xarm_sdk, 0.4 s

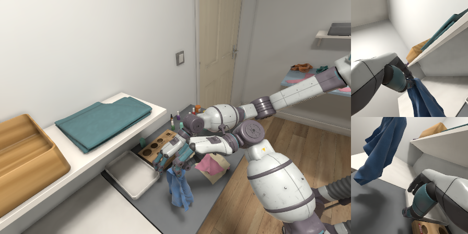R 866 142 108, 23 29 -93, 58 72 37, 55, tips 21 20 153, 30 96 154, 6 96 154. L 750 280 310, 58 46 -67, -53 -42 -74, 0, tips 22 -53 153, 30 -70 156, 6 -67 154. Base. Camera 632 605 755, 27 -78 -57, -96 -27 -9
right.set_servo_cartesian([866.5, 141.6, 108.2, 158.5, -0.1, 141.2])
right.set_gripper_position(393)
right.move_thumb(21.0, 20.2, 153.3)
right.move_index(29.9, 95.8, 154.4)
right.move_middle(5.8, 95.6, 154.3)
left.set_servo_cartesian([749.9, 279.6, 309.9, -132.4, 0.2, -51.7])
left.set_gripper_position(0)
left.move_thumb(21.6, -52.9, 152.6)
left.move_index(30.4, -70.5, 155.6)
left.move_middle(6.1, -66.6, 154.1)
base.move(0.0, 0.0, 0.0)

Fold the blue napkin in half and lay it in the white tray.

right.move_thumb(21.1, 20.3, 153.3)
right.move_index(29.9, 96.7, 155.2)
right.move_middle(5.8, 95.1, 154.5)
left.move_thumb(22.7, -64.4, 148.5)
left.move_index(29.5, -58.7, 151.4)
left.move_middle(6.4, -62.4, 152.0)
base.move(0.1, 0.0, 0.0)
